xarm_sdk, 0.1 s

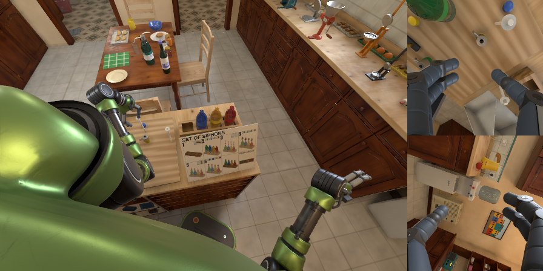R 514 -436 300, 64 -73 -24, 42 7 90, 80, tips 0 -49 146, 12 48 147, -12 48 147. L 391 603 261, -6 1 -100, 99 -15 -6, 47, tips 0 32 145, 12 -31 147, -12 -31 147. Base. Camera 95 32 934, 47 24 -85, 45 -89 0
right.set_servo_cartesian([514.0, -435.7, 300.0, 104.9, 20.5, 46.9])
right.set_gripper_position(536)
right.move_thumb(0.0, -48.7, 145.8)
right.move_index(11.5, 48.0, 146.9)
right.move_middle(-11.5, 48.0, 147.0)
left.set_servo_cartesian([390.8, 602.5, 261.3, -176.8, 0.1, 81.1])
left.set_gripper_position(314)
left.move_thumb(0.0, 32.4, 145.2)
left.move_index(11.5, -31.1, 146.7)
left.move_middle(-11.5, -31.4, 146.6)
base.move(0.0, 0.0, 0.0)

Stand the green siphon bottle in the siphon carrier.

right.set_gripper_position(537)
right.move_thumb(0.0, -48.1, 145.7)
right.move_index(11.5, 48.9, 146.8)
right.move_middle(-11.5, 48.9, 146.8)
left.set_servo_cartesian([338.6, 656.4, 261.2, -176.3, -0.1, 81.6])
left.set_gripper_position(317)
left.move_thumb(0.0, 32.4, 145.1)
left.move_index(11.5, -31.9, 146.6)
left.move_middle(-11.5, -31.1, 146.6)
